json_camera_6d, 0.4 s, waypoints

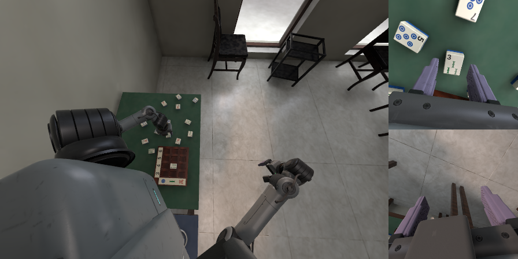R 384 226 674, 0 36 93, 51 80 -31, 94. L -195 28 935, 0 36 93, 99 -13 5, 51. Base. Head 59 69. Camera 928, 0 -36 -93
{"right": {"position": [0.384, 0.226, 0.674], "rotation": [0.860, -0.476, 0.185, 0.510, 0.801, -0.312], "gripper": 0.094}, "left": {"position": [-0.195, 0.028, 0.935], "rotation": [-0.136, -0.924, 0.358, 0.991, -0.128, 0.047], "gripper": 0.051}, "base": [0.000, 0.000, 0.000], "head": [1.035, 1.200]}

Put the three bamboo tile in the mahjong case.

{"right": {"position": [0.384, 0.226, 0.674], "rotation": [0.860, -0.476, 0.185, 0.510, 0.801, -0.312], "gripper": 0.094}, "left": {"position": [-0.195, 0.035, 0.954], "rotation": [-0.136, -0.924, 0.357, 0.991, -0.127, 0.046], "gripper": 0.011}, "base": [0.000, 0.000, 0.000], "head": [1.035, 1.200]}
